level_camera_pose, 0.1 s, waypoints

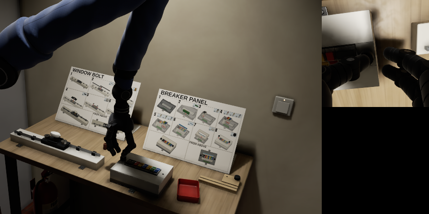R -99 726 1180, 1 100 1, -83 1 56, 19, tips 0 -20 175, 15 21 179, -15 22 178. Base. Camera 829, 4 40 92, 100 -9 0
R475682545501600501417501556019t500500500i500500500m500500500 B500500500

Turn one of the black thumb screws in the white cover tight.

R476683546500600501447499585025t500494503i500499499
